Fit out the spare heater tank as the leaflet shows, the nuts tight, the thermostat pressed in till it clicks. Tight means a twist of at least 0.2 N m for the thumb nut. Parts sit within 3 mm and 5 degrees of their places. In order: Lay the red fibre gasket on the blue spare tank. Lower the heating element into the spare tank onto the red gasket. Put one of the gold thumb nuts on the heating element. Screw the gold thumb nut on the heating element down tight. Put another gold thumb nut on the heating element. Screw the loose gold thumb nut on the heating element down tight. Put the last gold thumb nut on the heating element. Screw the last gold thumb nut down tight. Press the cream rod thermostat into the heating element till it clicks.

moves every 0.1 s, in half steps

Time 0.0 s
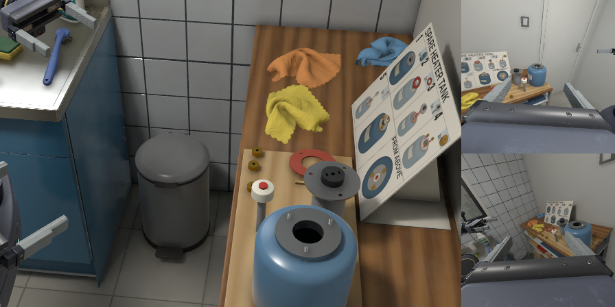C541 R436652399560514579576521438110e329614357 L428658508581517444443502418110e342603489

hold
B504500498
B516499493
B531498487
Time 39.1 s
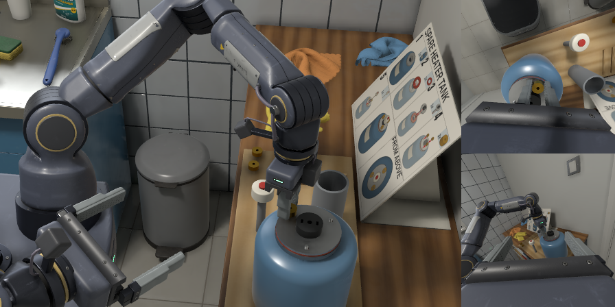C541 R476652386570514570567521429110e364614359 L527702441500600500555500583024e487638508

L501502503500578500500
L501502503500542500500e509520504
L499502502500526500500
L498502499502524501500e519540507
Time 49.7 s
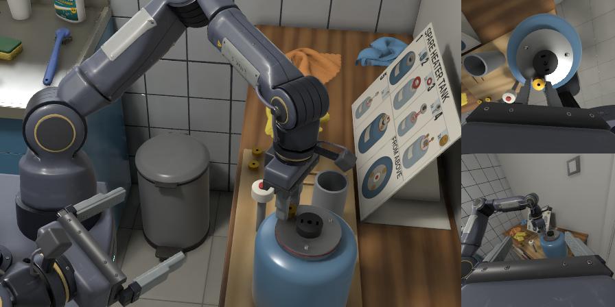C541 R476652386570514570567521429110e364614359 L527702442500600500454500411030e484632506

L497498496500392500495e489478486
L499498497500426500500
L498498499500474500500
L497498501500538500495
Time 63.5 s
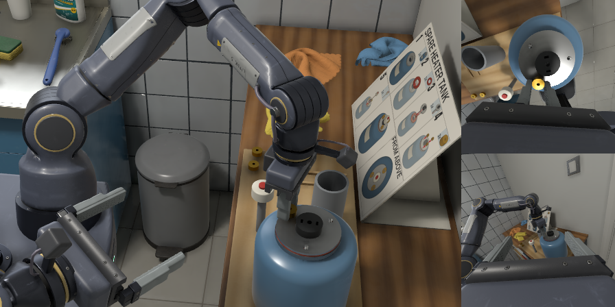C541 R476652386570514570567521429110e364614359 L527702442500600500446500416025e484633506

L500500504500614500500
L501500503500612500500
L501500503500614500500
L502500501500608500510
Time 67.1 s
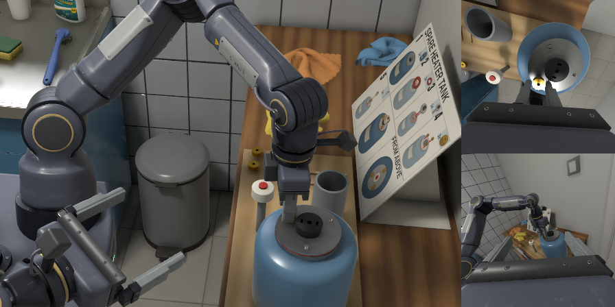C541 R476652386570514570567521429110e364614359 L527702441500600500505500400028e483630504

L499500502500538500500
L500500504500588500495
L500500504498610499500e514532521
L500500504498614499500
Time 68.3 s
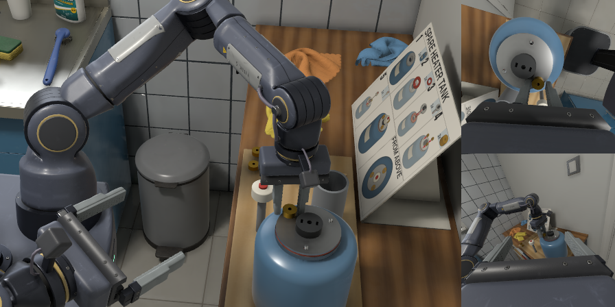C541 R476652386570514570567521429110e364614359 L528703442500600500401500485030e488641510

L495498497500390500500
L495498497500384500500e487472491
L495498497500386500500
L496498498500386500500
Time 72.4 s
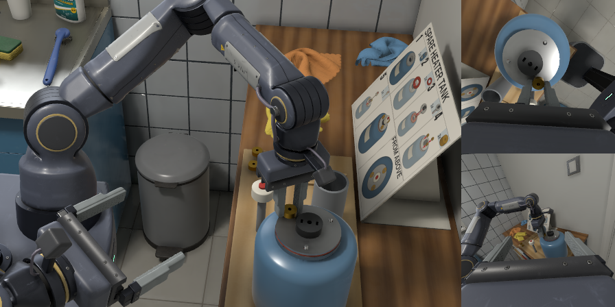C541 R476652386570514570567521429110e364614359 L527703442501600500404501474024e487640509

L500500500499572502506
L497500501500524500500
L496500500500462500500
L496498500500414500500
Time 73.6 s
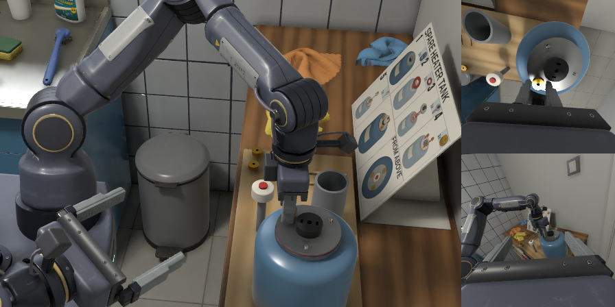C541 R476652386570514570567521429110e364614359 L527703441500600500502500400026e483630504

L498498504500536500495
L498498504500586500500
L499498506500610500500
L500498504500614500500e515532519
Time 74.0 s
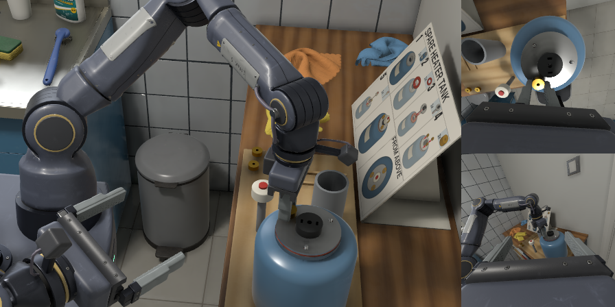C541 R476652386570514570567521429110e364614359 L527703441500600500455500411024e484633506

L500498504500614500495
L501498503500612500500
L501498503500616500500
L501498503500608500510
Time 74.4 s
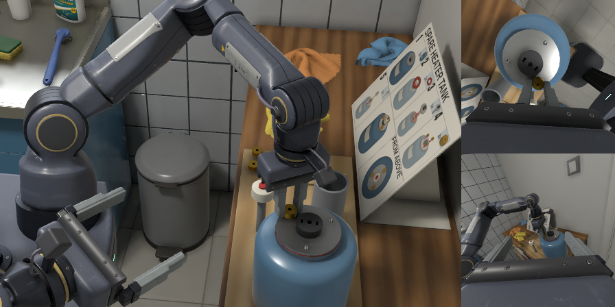C541 R476652386570514570567521429110e364614359 L528703442500600500404500473024e487639509

L499498502500572500506e510524507
L499498502500526500500
L496498500500464500500
L494500499500414500500
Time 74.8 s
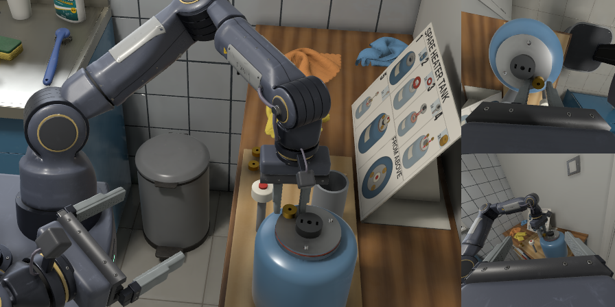C541 R476652387570514570567521429110e364614359 L528703442500600500400500493030e488641510

L495500497500390500500
L495498497498384499500
L495498497498386499500e487474491
L495498497500386500500
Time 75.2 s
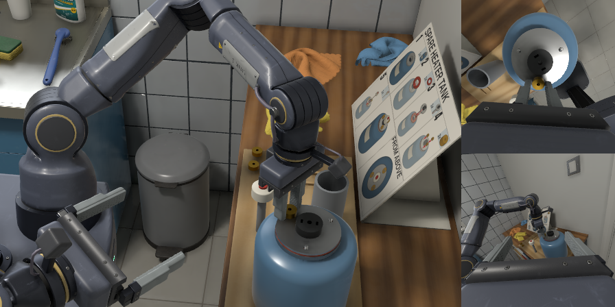C541 R476652386570514570567521429110e364614359 L527703442501600500437500422030e485635507

L497498496500386500500
L497498496500394500495
L498498499500428500500
L497498501500476500500
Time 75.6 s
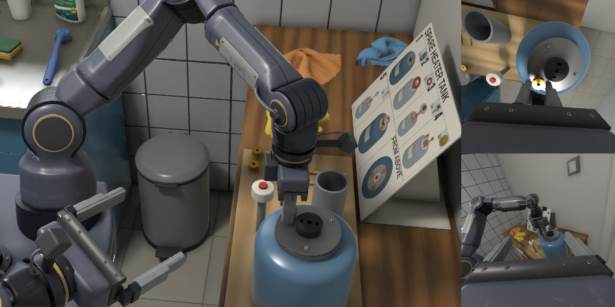C541 R476652386570514570567521429110e364614359 L527703441500600500503500400030e483630504

L499498502500536500500
L498500504500586500495e512524517
L499500506500610500500
L500500504500614500495
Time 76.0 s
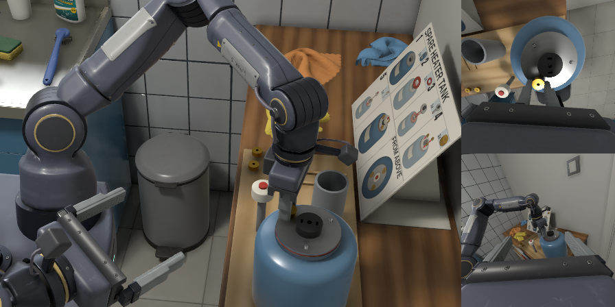C541 R476652386570514570567521429110e364614359 L527703441500600500455500411024e485634507

L500500504500614500500
L501500503500614500500e515534514
L501500503500616500500
L501500503500606500500
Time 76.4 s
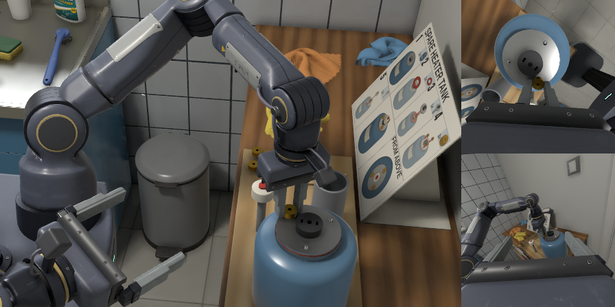C541 R476652386570514570567521429110e364614359 L528703442500600500404500473024e488640509

L499500502500568500500
L499500502500526500500
hold
hold
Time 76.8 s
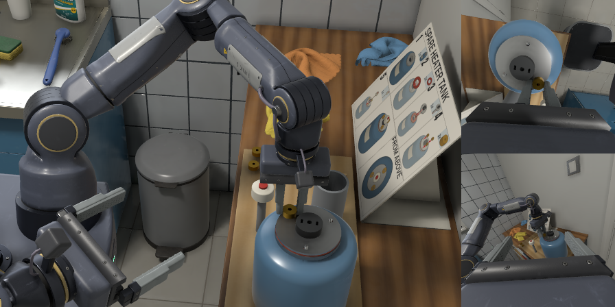C541 R476652386570514570567521429110e364614359 L528703442500600500400500504024e488642510

L497500501500504500510
L497500501500498500506
L496500500500458500500
L496500500500414500500e491480496
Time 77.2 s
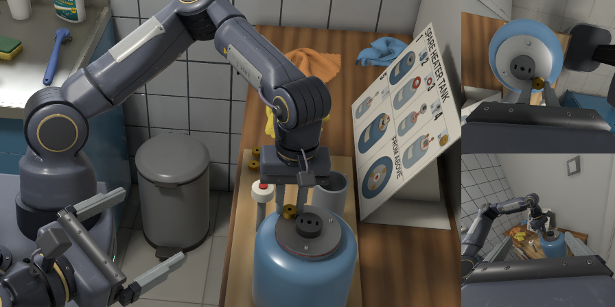C541 R476652386570514570567521429110e364614359 L528703442500600499400500493024e488641510

L494498499500392500500
L494498499500384500500
L495498497500382500500
L495498497500384500500e488476488
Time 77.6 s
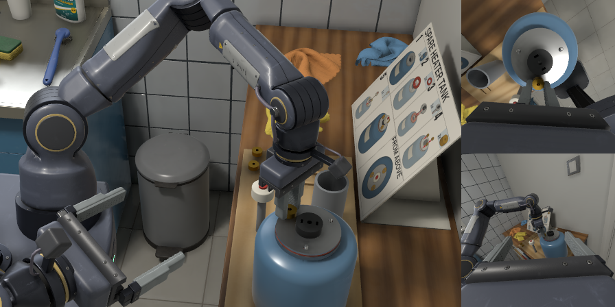C541 R476652386570514570567521429110e364614359 L527703442500600500437500423023e485635507

L496498498500386500500
L497498496500394500470
L497498496500428500500
L500498500500474500500
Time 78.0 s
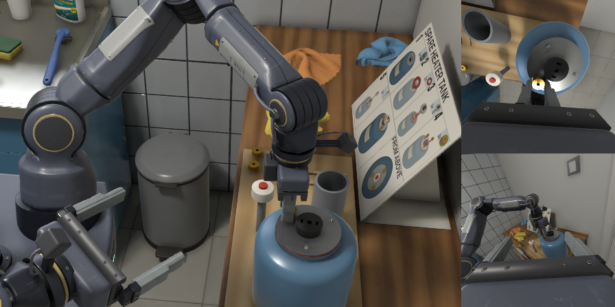C541 R476652386570514570567521429110e364614359 L527703441500600500503500400024e483630505

L499498502500536500500
L500498504501586498500
L500498504501610498500
L500498504500608500500e514530516
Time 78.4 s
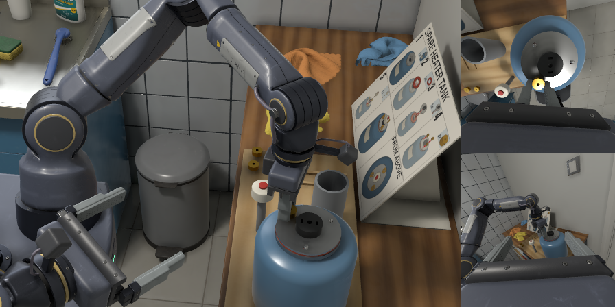C541 R476652386570514570567521429110e364614359 L527703442500600500456500410024e484633506

L501498503500570500500
hold
L500498500500504500500
hold
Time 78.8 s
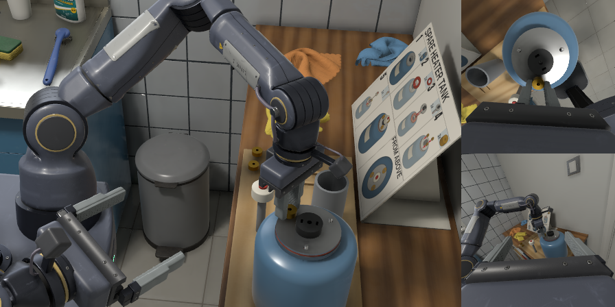C541 R476652386570514570567521429110e364614359 L527703442500600500430500428024e486636508

hold
L499498502500546500500
L501498503500584500500
L501498503500566500500
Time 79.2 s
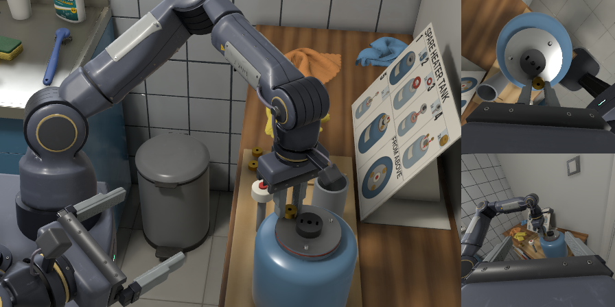C541 R476652386570514570567521429110e364614359 L527703442500600500409500458024e487638509

L500498500500524500500
hold
hold
L500498500500546500500
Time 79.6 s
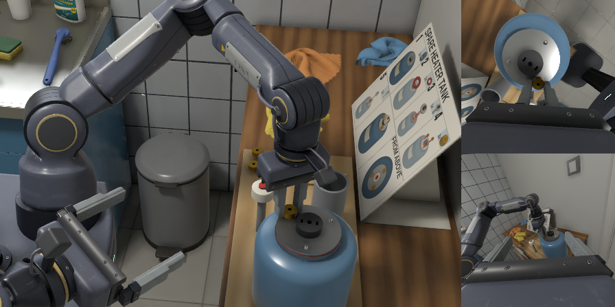C541 R476652386570514570567521429110e364614359 L527703442500600500406500466024e487639509

L502498501500584500500e512526508
L500498500500566500500
hold
L498498499500504500500
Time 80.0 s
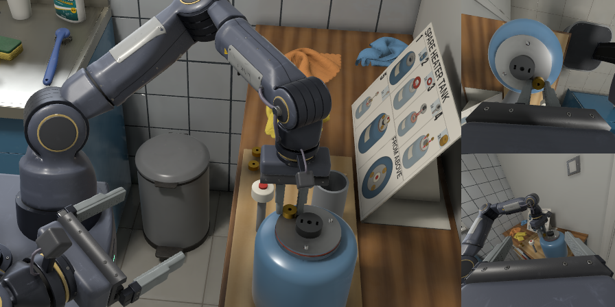C541 R476652386570514570567521429110e364614359 L528703442500600500400500503024e489642510

hold
L497498501500500500510
L497498501500502500506
L497498501500504500500
L498498499500506500500
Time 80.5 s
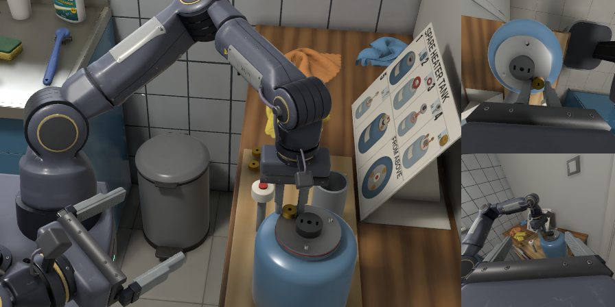C541 R476652386570514570567521429110e364614359 L528703442500600500400500505030e489642510

L498498499500498500500
L496498500500456500500
L493498501500412500500
L494498499501390498500e487474494
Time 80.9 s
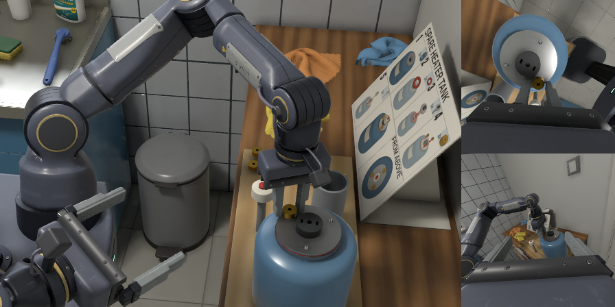C541 R476652386570514570567521429110e364614359 L527703442500600500407500464030e487640509

L495500497500388500500
L496500498500386500500
L495498497500384500500
L495496497501386498500
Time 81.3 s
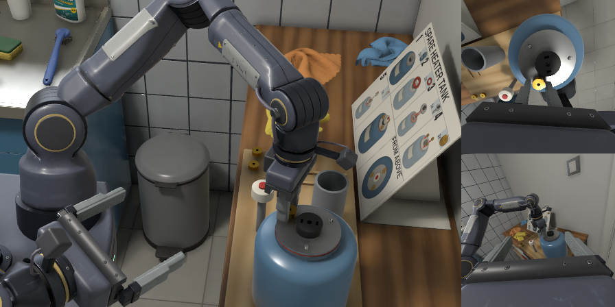C541 R476652386570514570567521429110e364614359 L527703441500600500464500407030e485634507

L497498496501392498470
L499498497500430500500
L498498499500476500500
L498498504500536500500e505514512
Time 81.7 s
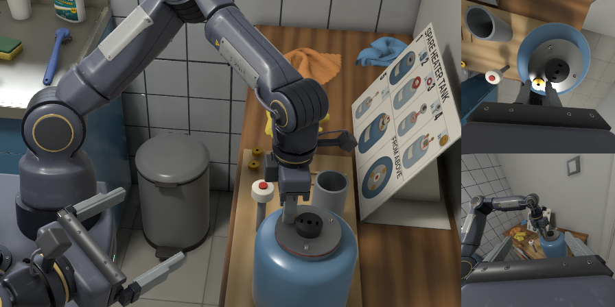C541 R476652386570514570567521429110e364614359 L527703441500600500501500400025e483630504

L498500504498588499500
L499500506500612500500
L500498504500608500500
L498498504500568500500
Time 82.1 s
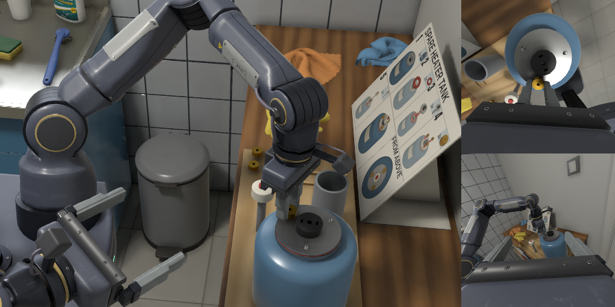C541 R476652386570514570567521429110e364614359 L527703442501600500434500425024e485635507

L499498502500526500500
L497498501
hold
L497498501500506500500
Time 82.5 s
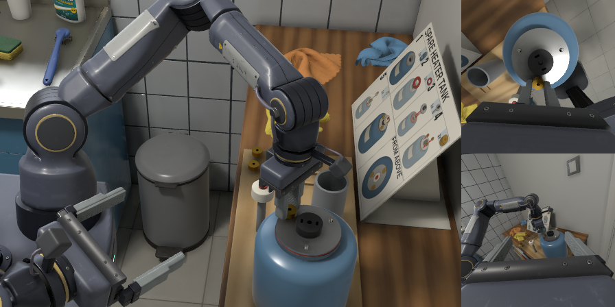C541 R476652386570514570567521429110e364614359 L527703442501600500430500428024e485636508

L499498502500536500500
L499498502500562500500e511522510
L499498502500550500500
hold
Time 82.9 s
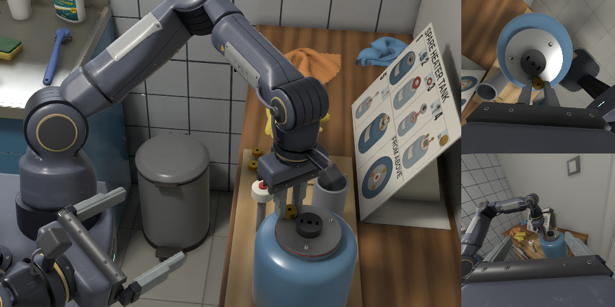C541 R476652386570514570567521429110e364614359 L527703442500600500412500452024e487638509

hold
hold
L497498501500518500500
L499498502500530500500
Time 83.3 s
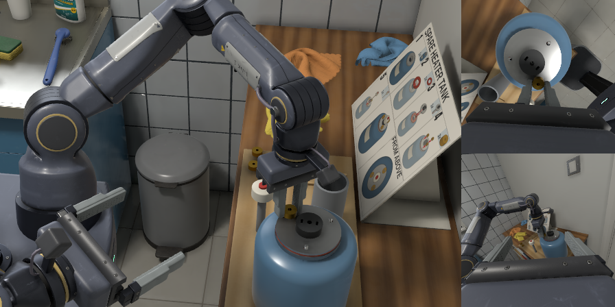C541 R476652386570514570567521429110e364614359 L527703442500600500409500459025e487639509

L499498502500524500500
L498498499500510500500
hold
hold
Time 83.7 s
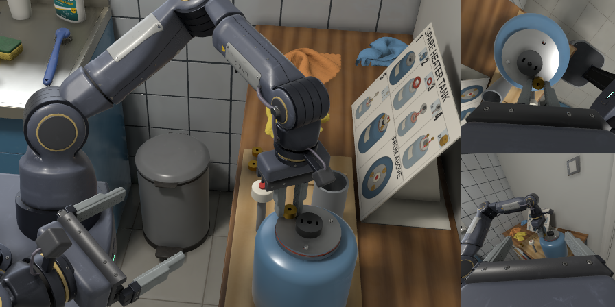C541 R476652386570514570567521429110e364614359 L527703442500600500406500465024e487640509

L498498499500522500500
L500498500500540500500
L497498501500532500500
L497500501
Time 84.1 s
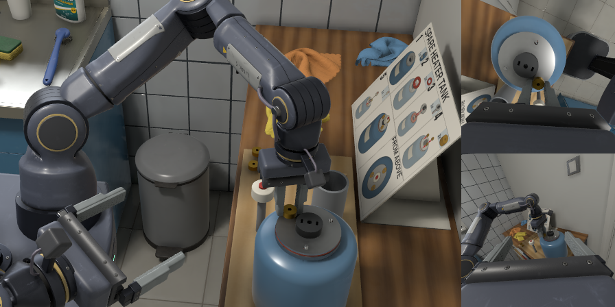C541 R476652386570514570567521429110e364614359 L528703442500600500401500484024e488641509

L497498501500502500500
hold
L497498501500504500500
L497498501500524500500
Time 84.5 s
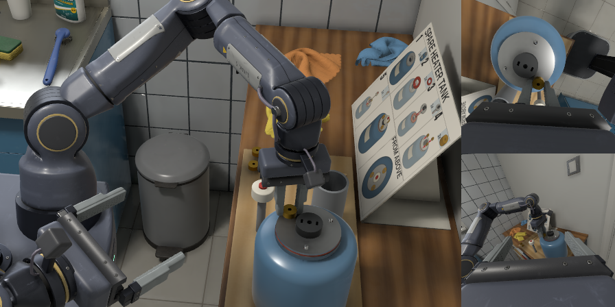C541 R476652386570514570567521429110e364614359 L528703442500600500401500487024e488641510

L500498500500540500500
L498498499500532500500
hold
hold
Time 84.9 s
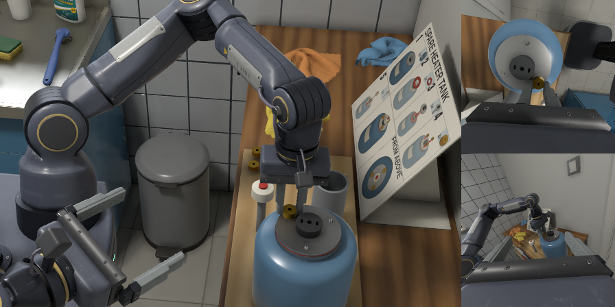C541 R476652386570514570567521429110e364614359 L528703442500600500400500504023e489642510

hold
L498500499498502499510
L498500499498502499507
hold
L498498499500502500500
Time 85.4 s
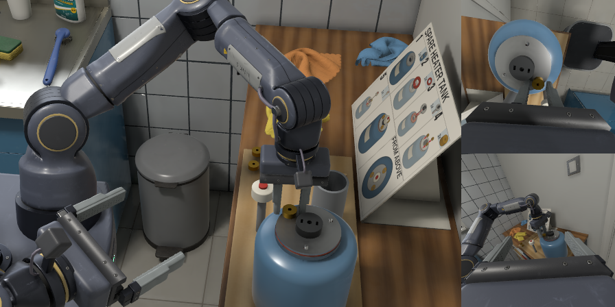C541 R476652386570514570567521429110e364614359 L528703442500600499400500505033e489642510

L497498501
hold
hold
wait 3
L497490501
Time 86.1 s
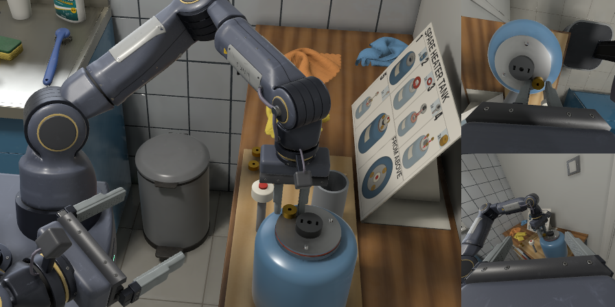C541 R476652386570514570567521429110e364614359 L528703442500600500400500505030e489642510

L497482501
L497476501
L497474505
L496482521500498500500
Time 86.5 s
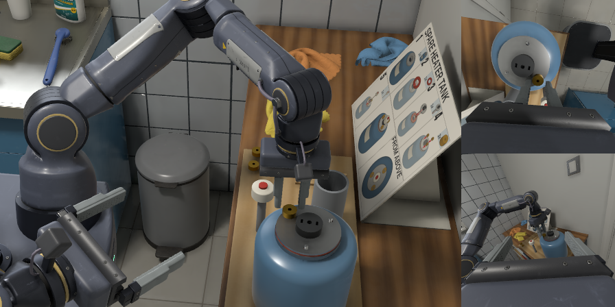C541 R476652386570514570567521429110e364614359 L528699443500600500400500505030e487640510

L494492539500496500510e481498529
L489508564500494500500e469502549
L486522582500492500500
L485538593500492500500
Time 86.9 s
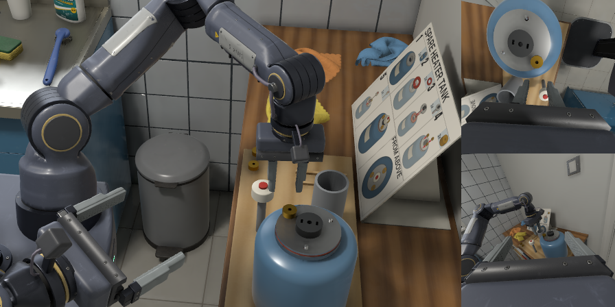C541 R476652386570514570567521429110e364614359 L526700455500600499400500501040e481640519

L485548598500492500500
L484554599500490500500
L485556598500490500500e449518557
L486556596502492501500e452520552
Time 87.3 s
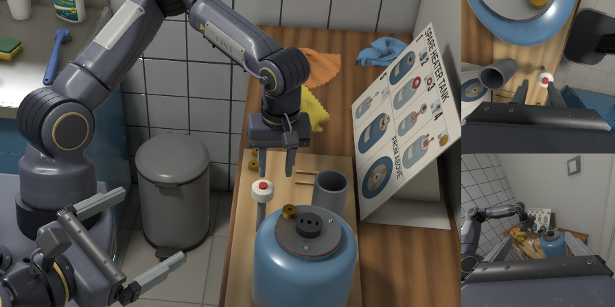C541 R476652387570514570567521429110e364614359 L523711476500600499400500494040e470642532

L485556593502492501500e455520547
L486558596500490500500
L486558591500490500500
L485560593500492500500
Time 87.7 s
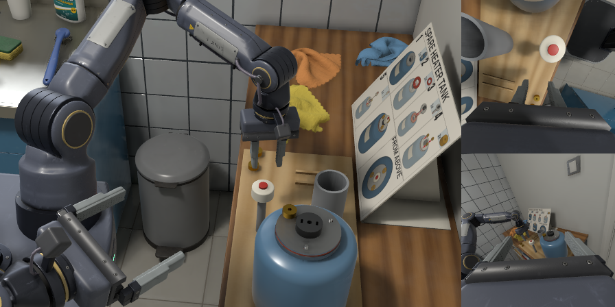C541 R476652387570514570567521429110e364614359 L521724496500600499401500488040e460646542

L485560593500492500500
L487558589501492498500
L488554583503492499500e467530526
L489544568502492501500e473530522
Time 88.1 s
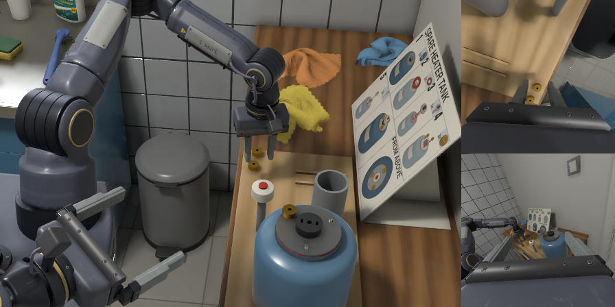C541 R476652387570514570567521429110e364614359 L518736515500600500402500482040e452652548

L490532551
L496516527500498500500
L499504511
L499500502
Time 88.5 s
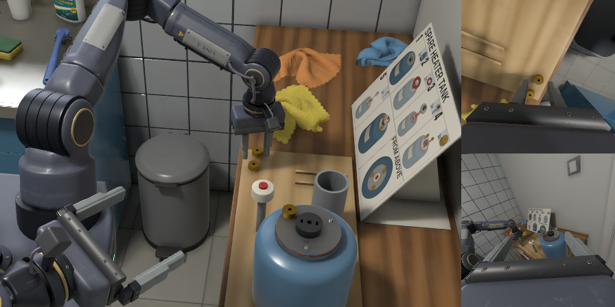C541 R476652387570514570567521429110e364614359 L517741522500600499402500480040e449655550

hold
hold
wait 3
L501498498
hold
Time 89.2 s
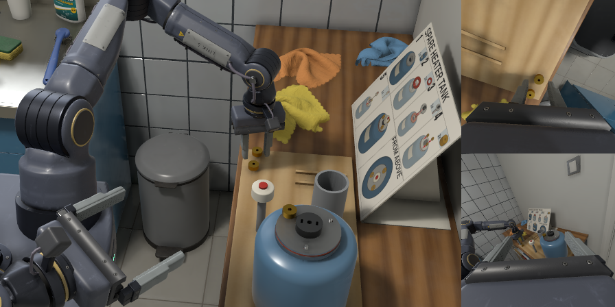C541 R476652387570514570567521429110e364614359 L517741522500600500402500479040e449655550

L499498497
hold
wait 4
L498508499
L496520498
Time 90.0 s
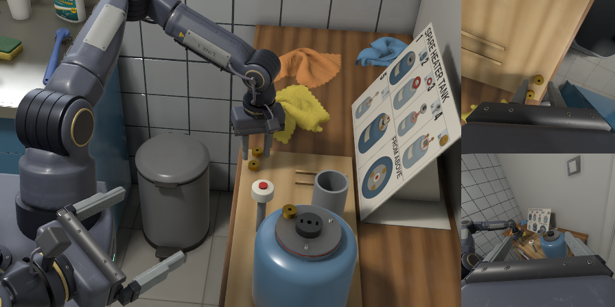C541 R476652387570514570567521429110e364614359 L517743522500600500402500479040e450656550

L496534498
L496540498501500498500
L496532498
L496522498
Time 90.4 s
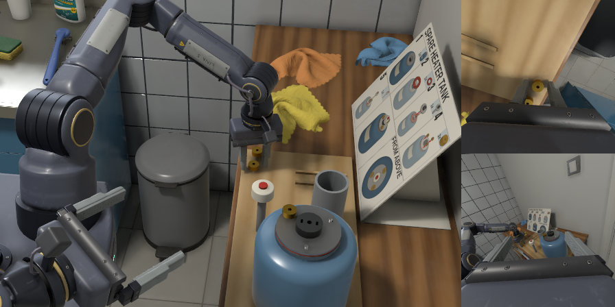C541 R476652387570514570567521429110e364614359 L516750522500600500402500479040e451659551

hold
hold
hold
L498498499500500500460
hold
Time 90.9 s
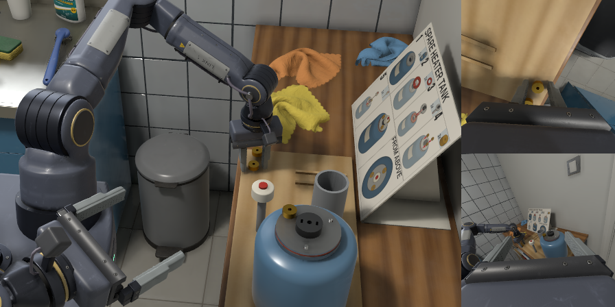C541 R476652387570514570567521429110e364614359 L516751522500600500402500479040e451660551

hold
hold
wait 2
L501496498
L501488498
